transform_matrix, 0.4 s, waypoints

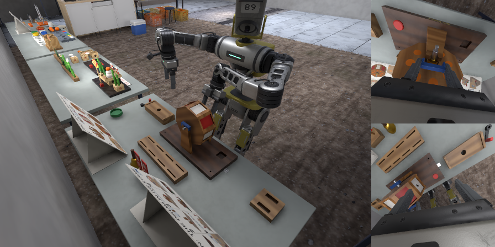R 439 -130 333, 0 0 -100, -34 -94 0, 104. L 351 54 212, 41 0 -91, -1 100 0, 55. Base. Camera 953 629 800, -49 -60 -63, -77 64 -1
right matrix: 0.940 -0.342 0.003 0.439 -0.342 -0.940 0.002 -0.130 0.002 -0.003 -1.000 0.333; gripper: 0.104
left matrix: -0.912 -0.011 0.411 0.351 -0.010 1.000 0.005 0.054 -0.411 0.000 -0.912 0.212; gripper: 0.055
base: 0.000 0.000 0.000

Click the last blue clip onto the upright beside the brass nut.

left matrix: -0.910 -0.012 0.414 0.350 -0.013 1.000 0.000 0.054 -0.414 -0.006 -0.910 0.202; gripper: 0.045
